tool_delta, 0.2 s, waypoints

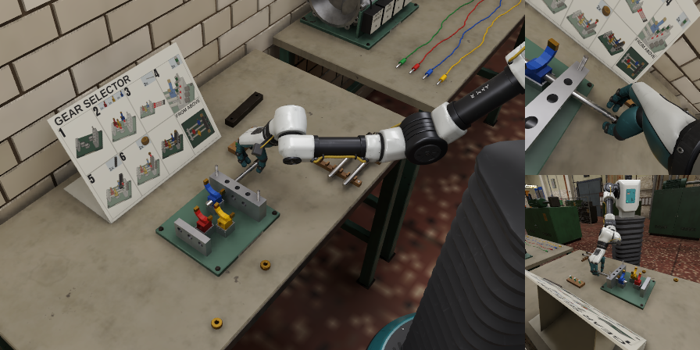R -15 1049 1051, 0 100 0, -78 0 62, 28, tips 15 25 125, 24 69 125, 7 68 125, -10 40 66, -22 40 59. Base. Camera 1954, 1 72 69, 100 -1 0

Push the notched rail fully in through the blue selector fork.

R453495502500500500500t500499500i500501500m500501499r500500500l501499501 B500500500
